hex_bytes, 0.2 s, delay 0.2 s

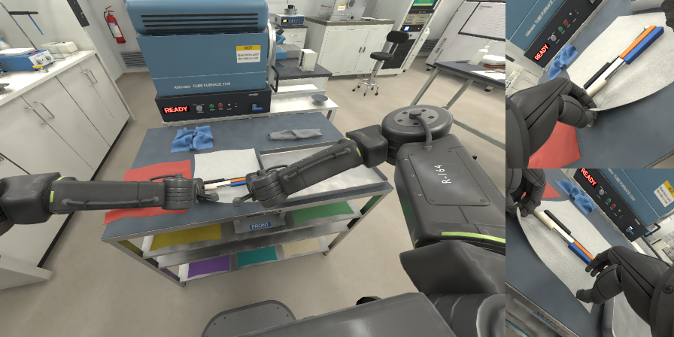R -2 474 341, -3 100 10, -25 -10 96, 35, tips 12 16 105, 18 63 105, 3 63 105, -10 63 102, -23 65 92. L -177 492 332, -1 100 4, 16 4 -99, 0, tips 13 -36 102, 17 -49 104, 3 -48 104, -11 -46 102, -23 -48 92. Base. Camera 504, 0 72 69, 100 0 0

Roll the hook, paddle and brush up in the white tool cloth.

80080080080080080070E800800800800800800800800800800800800800800800800800800800800800FF680080080080080080080080080080080080080180C800800800800
